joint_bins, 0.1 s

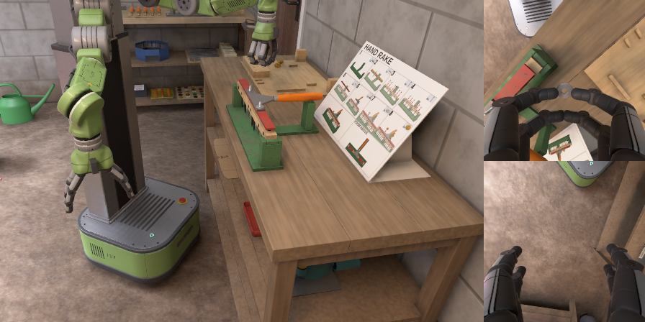R joints 55 -24 79 33 146 107 43, 308 -521 786, 0 0 -100, 67 74 0, 126, tips 18 -74 147, 18 74 147, -18 74 147, -18 -74 147. L joints -7 -21 95 36 57 -144 -37, 489 149 959, 0 0 -100, 18 98 0, 16, tips 18 16 131, 18 -16 130, -18 -6 130, -18 6 130. Torso joints 718. Base. Camera 916 -1105 1399, -31 79 -54, 92 39 4

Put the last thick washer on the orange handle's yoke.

128 128 128 128 128 128 128 255 128 128 128 128 128 128 128 128 128 128 128 128 117 140 121 122 125 130 126 3 128 128 128 128 128 128 128 128 128 128 128 128 128 128 128 128
